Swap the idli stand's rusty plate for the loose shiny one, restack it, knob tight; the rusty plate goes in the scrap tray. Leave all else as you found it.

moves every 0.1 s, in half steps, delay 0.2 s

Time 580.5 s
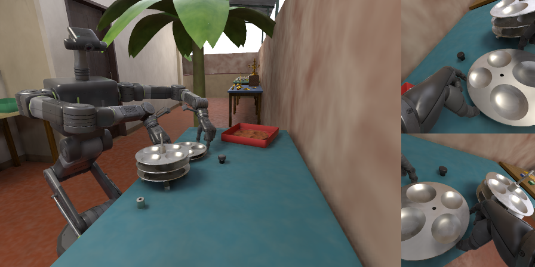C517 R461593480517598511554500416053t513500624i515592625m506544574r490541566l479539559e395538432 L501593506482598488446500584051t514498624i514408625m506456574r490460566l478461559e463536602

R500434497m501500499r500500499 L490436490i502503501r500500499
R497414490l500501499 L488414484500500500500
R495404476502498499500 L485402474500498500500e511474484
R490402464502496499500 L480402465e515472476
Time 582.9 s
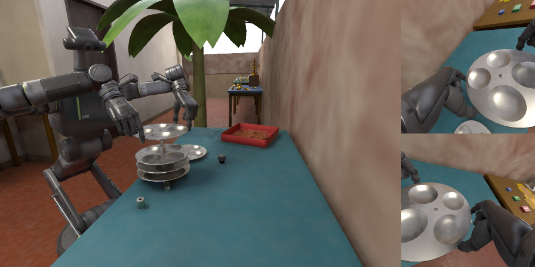C517 R445553420515598513564500423053t511500624i513593625m507544573r490541565l479540558e352519396 L481552450484598487436500577051t512498624i513406625m506456573r490460565l479460558e473520554

R500498507500500497500 L493498500
R502502509 L494502502500502500500
R500504507 L494504502
R500506507 L493506500
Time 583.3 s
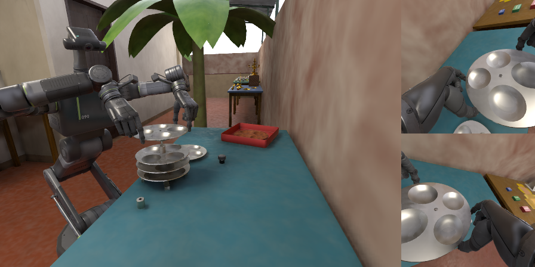C517 R445553421516598513563500423053t511500624i514593625m507544573r490541565l479540558e352520396 L481553450484598486436500577051t512498624i513406625m506456573r490460565l479460558e473520554

R499508506 L492508499
R499508506 L493508498
R501504504 L493504498
hold
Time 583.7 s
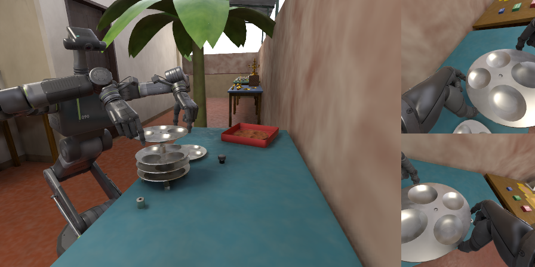C517 R445555421516598513563500423053t511500624i514593625m507544573r490541565l479540558e352521396 L481555450484598487436500577051t512498624i513406625m506456573r490460565l479460558e473521554

hold
hold
R499508506 L493508498
R499522506 L493520498
R501538504 L494536499
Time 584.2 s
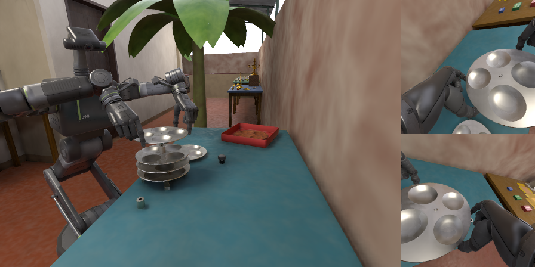C517 R445556421516598513563500423053t511500624i514593625m507544573r490541565l479540558e352521396 L481555450484598487436500577051t512498624i513406625m506456573r490460565l479460558e473522554

R501544504 L494542499
R501540504m500500499 L494542499
R498526504t501501500 L496528501
R492512499t501500500i500499500m499500500 L499512506
